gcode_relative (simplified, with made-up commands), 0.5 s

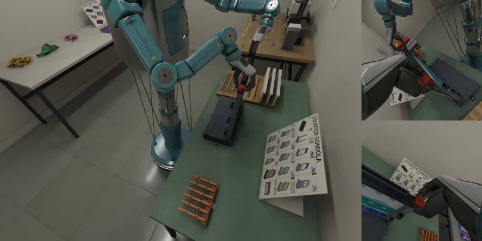R 479 -116 1142, 0 1 -100, 98 -19 0, 23, tips 14 27 124, 24 64 125, 6 66 125. L 481 215 1143, 0 -1 -100, 15 99 -1, 22, tips 17 -28 124, 24 -66 126, 5 -64 125. Base. Camera 501 -772 1600, -31 60 -74, 91 41 -5

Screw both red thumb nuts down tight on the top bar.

T1 G91 G1 X0.4 Y0.5 Z-0.1 A-0.3 B0.0 C-4.3 S7.8
T1 M100 (thumb) 2.4 0.5 -0.1
T2 G91 G1 X0.3 Y1.0 Z0.2 A0.0 B-0.1 C-5.0 S7.0
T2 M100 (thumb) -2.2 1.0 0.9
T2 M100 (index) 0.2 1.9 -0.7
